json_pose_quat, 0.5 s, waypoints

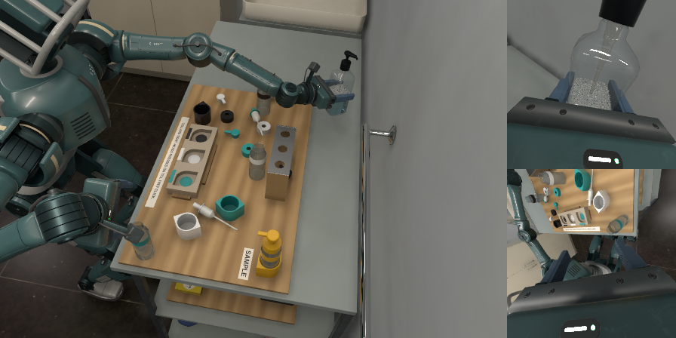R 373 -349 325, 1 62 -79, 0 -79 -62, 84. L 817 321 155, 84 51 -17, 52 -85 1, 61. Base. Camera 685 -747 1004, -9 63 -78, 98 18 3
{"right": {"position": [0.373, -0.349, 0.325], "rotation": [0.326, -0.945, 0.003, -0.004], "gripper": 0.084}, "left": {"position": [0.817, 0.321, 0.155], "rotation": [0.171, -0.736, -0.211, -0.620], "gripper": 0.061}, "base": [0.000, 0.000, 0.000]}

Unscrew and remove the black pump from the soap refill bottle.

{"left": {"position": [0.760, 0.278, 0.172], "rotation": [0.116, -0.887, -0.066, -0.442], "gripper": 0.051}}
